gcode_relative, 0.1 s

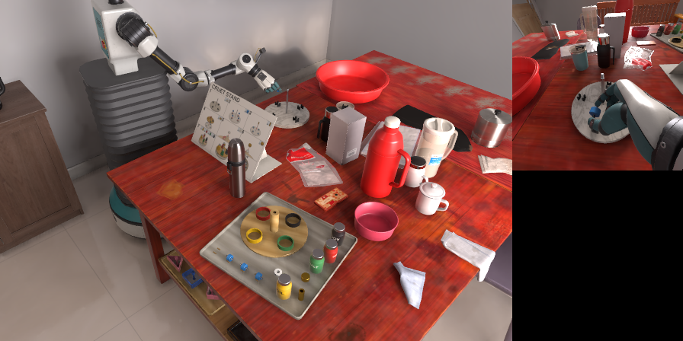R 655 -340 123, 64 -2 -77, -3 -100 0, 16, tips 15 26 125, 15 69 126, 6 45 65, -10 42 58, -22 41 52. Base. Camera -394 -1892 1124, 39 66 -64, 86 -51 0

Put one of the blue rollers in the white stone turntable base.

G91 G1 X1.5 Y1.1 Z-14.4 A0.0 B0.0 C0.0 S1.0
